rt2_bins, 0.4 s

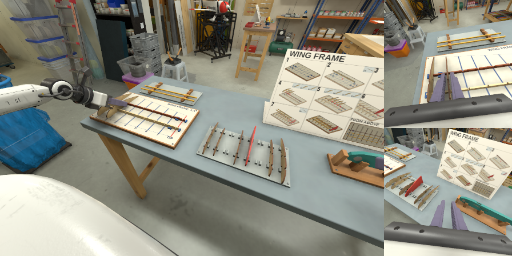R 480 -242 151, 66 33 -67, 45 -89 0, 20. L 500 611 21, 76 5 -65, 7 -100 0, 16. Base. Head 28 43. Camera 143 39 404, 64 35 -68, 47 -88 0

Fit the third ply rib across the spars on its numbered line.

0 128 128 128 128 128 128 216 128 128 142 128 128 128 218 128 128 128 128 128
